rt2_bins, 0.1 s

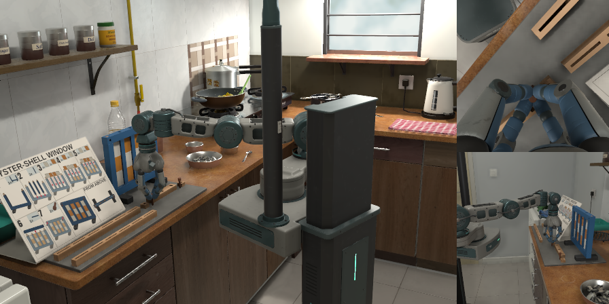R 484 215 876, 0 0 -100, 94 34 0, 6, tips 0 -12 157, 12 0 157, 0 13 157, -13 0 157. Base. Camera -974 1100 1548, 72 -62 -30, -66 -75 -4

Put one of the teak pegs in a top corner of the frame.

0 128 128 128 128 128 128 255 128 128 128 128 128 128 128 128 128 128 128 128 128 128 128
